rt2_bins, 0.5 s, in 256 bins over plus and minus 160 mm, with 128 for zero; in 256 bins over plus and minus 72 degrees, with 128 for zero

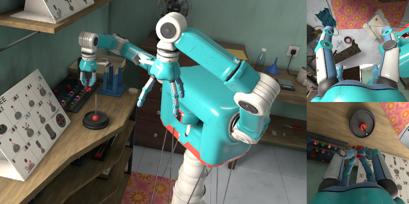R 420 -390 1029, 2 0 -100, 93 37 2, 11, tips 0 -11 124, 12 0 123, 0 13 124, -12 0 124. L 413 204 1260, 0 0 -100, 0 -100 0, 126, tips 0 73 123, 73 0 123, 0 -73 123, -73 0 123. Base. Camera 864 818 1679, -49 -72 -49, -85 51 10

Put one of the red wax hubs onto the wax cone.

0 109 155 140 129 128 147 255 128 128 128 128 128 128 128 128 128 128 128 128 128 128 128 128 128 128 0 128 128 128 128 128 128 128 128 128 128 128 128 128 128 128
